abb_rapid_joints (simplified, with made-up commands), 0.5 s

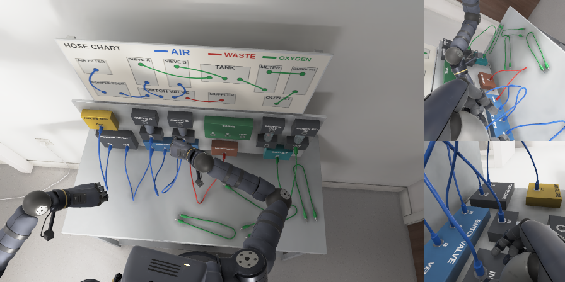R joints 51 36 -55 110 36 -56 -31, 609 -85 237, 72 -16 -68, 21 98 -1, 18, tips 15 23 124, 15 70 125, 6 43 74, -10 40 66, -21 39 60. L joints 74 80 -55 127 117 -67 -62, 406 226 369, 42 -8 -90, 18 98 0, 18, tips 15 -23 125, 15 -71 125, 6 -43 74, -10 -41 66, -21 -39 60. Torso joints 815. Base. Camera 54 -120 1442, 41 -7 -91, -18 -98 -1
T_ROB_R: MoveAbsJ [50.5,36.4,-55.3,109.7,36.4,-55.8,-31.2], v10, fine, tool0;
T_ROB_R: g_MoveTo 18.4;
T_ROB_R: Set_thumb [15.2,23.3,123.8];
T_ROB_R: Set_index [14.8,70.4,125.2];
T_ROB_R: Set_middle [6.3,42.9,74.0];
T_ROB_R: Set_ring [-9.8,40.3,65.7];
T_ROB_R: Set_little [-21.4,38.9,59.6];
T_ROB_L: MoveAbsJ [74.4,80.0,-54.8,127.3,117.0,-66.8,-61.5], v10, fine, tool0;
T_ROB_L: g_MoveTo 18.4;
T_ROB_L: Set_thumb [14.8,-23.4,124.6];
T_ROB_L: Set_index [15.0,-70.5,125.2];
T_ROB_L: Set_middle [6.5,-43.1,73.9];
T_ROB_L: Set_ring [-9.9,-40.5,65.6];
T_ROB_L: Set_little [-21.1,-38.8,59.7];
Set_torso [814.5];
Set_base [0.0,0.0,0.0];

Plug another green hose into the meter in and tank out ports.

T_ROB_R: MoveAbsJ [54.7,46.7,-49.4,123.0,53.7,-63.7,-31.6], v200, fine, tool0;
T_ROB_R: g_MoveTo 18.5;
T_ROB_R: Set_thumb [15.1,23.0,123.7];
T_ROB_R: Set_index [14.7,70.6,124.9];
T_ROB_R: Set_middle [6.1,43.4,73.6];
T_ROB_R: Set_little [-21.2,38.9,59.7];
T_ROB_L: MoveAbsJ [74.5,79.9,-54.7,127.4,117.0,-66.8,-61.4], v10, fine, tool0;
T_ROB_L: g_MoveTo 18.3;
T_ROB_L: Set_thumb [14.9,-23.4,124.6];
T_ROB_L: Set_index [14.9,-70.6,125.2];
T_ROB_L: Set_middle [6.4,-43.2,73.6];
T_ROB_L: Set_ring [-9.9,-40.6,65.6];
T_ROB_L: Set_little [-20.9,-38.8,59.8];
Set_base [0.1,0.0,0.0];
